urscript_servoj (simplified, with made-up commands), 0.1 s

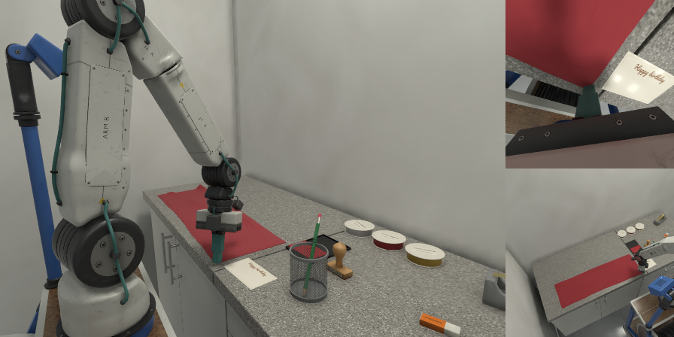R joints -18 3 146 -8 45 -17, 501 33 17, -18 -16 -97, 67 -74 0, 0. Camera 222 -655 402, 49 85 -20, 86 -50 -3
servoj([-0.3132, 0.0451, 2.5446, -0.1439, 0.7789, -0.3030])
rq_move(255)

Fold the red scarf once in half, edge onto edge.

servoj([-0.3122, 0.0256, 2.5404, -0.1358, 0.7983, -0.3130])
